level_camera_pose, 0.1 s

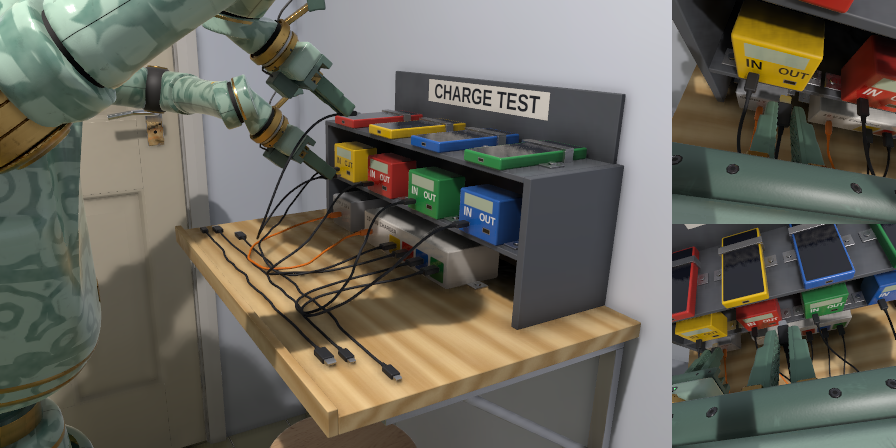R 8 110 920, 69 64 34, 44 0 -90, 11. L -22 247 1092, 69 64 34, 45 -1 -89, 15. Base. Camera 372, 0 30 95, 100 1 0
R502527480569564534544500410011 L495562523569564534545499411015 B500500500

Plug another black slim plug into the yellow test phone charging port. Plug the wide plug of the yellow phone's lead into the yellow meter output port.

R502527480569564534544500410000 L495562523569564534545499411000
